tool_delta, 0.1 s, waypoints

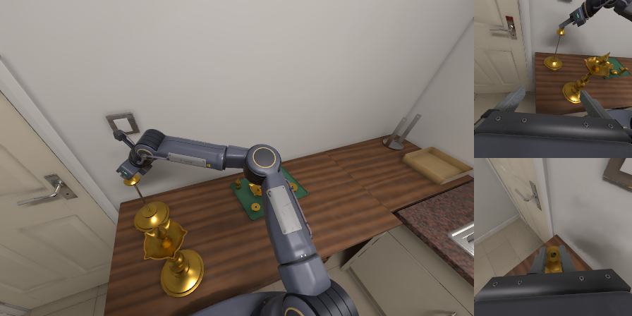R -390 472 459, -67 71 21, 30 0 95, 25. L -365 430 15, -5 59 80, 98 -11 14, 110. Base. Head -19 41. Camera 1598, 0 66 75, 100 0 0

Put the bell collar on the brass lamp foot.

R489500511499501500475 L500501500500500500500 B500500500 E505499
